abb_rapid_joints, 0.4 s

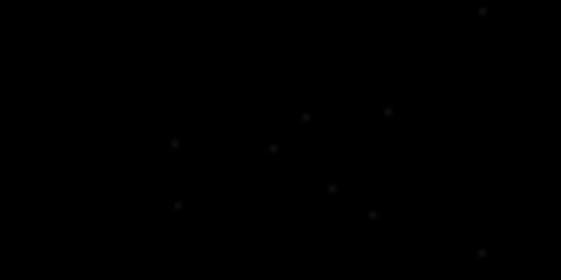R joints 98 -13 -128 55 -164 56 -60, 781 135 1213, 77 7 -63, 63 5 77, 0, tips 33 78 95, 29 109 122, 6 40 64, -10 38 59, -22 37 55. L joints -8 110 28 108 98 -68 29, 495 401 1349, 0 0 -100, -100 0 0, 96, tips 15 12 123, 21 -106 124, 4 -106 125, -13 -107 122, -28 -104 102. Torso joints 854. Base. Camera 462 -451 1687, 51 61 -60, 83 -54 16
T_ROB_R: MoveAbsJ [97.7,-12.7,-127.8,54.8,-164.4,55.7,-59.6], vmax, fine, tool0;
T_ROB_R: g_MoveTo 0.0;
T_ROB_R: Set_thumb [33.2,77.8,94.6];
T_ROB_R: Set_index [28.9,108.7,121.9];
T_ROB_R: Set_middle [5.5,40.2,63.9];
T_ROB_R: Set_ring [-10.1,37.7,58.7];
T_ROB_R: Set_little [-21.8,37.4,54.5];
T_ROB_L: MoveAbsJ [-8.4,109.8,28.1,108.2,97.8,-67.9,28.8], vmax, fine, tool0;
T_ROB_L: g_MoveTo 96.0;
T_ROB_L: Set_thumb [15.0,12.0,123.1];
T_ROB_L: Set_index [21.1,-105.7,124.2];
T_ROB_L: Set_middle [4.0,-106.2,125.3];
T_ROB_L: Set_ring [-12.6,-106.9,121.5];
T_ROB_L: Set_little [-28.2,-104.4,102.2];
Set_torso [854.2];
Set_base [0.0,0.0,0.0];

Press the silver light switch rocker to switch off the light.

T_ROB_R: MoveAbsJ [97.9,-12.5,-127.7,55.6,-164.2,56.2,-59.7], vmax, fine, tool0;
T_ROB_R: Set_thumb [32.7,77.5,94.4];
T_ROB_R: Set_index [29.2,110.1,121.4];
T_ROB_R: Set_middle [5.5,40.8,64.4];
T_ROB_R: Set_ring [-10.2,37.7,58.5];
T_ROB_R: Set_little [-21.9,36.7,55.0];
T_ROB_L: MoveAbsJ [-8.5,109.8,28.1,108.2,97.8,-67.9,28.8], vmax, fine, tool0;
